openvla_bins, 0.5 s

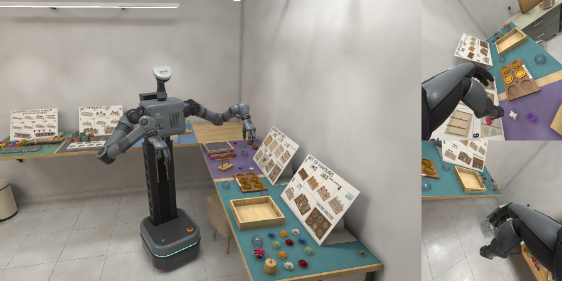R -266 104 1464, 0 94 35, 70 25 -67, 63, tips 17 7 124, 27 86 125, 6 86 125, -13 40 66. L 252 -6 1804, 2 94 34, -38 -31 87, 68, tips 17 -5 124, 27 -89 125, 6 -89 125, -13 -40 66. Base. Camera 871, -1 -94 -35

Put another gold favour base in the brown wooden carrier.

128 128 128 128 128 128 166 128 128 128 128 128 128 128 128 128 128 128 128 141 115 222 128 114 123 181 128 128 128 128 128 128 128 128 128 128 128 128 128 128 128
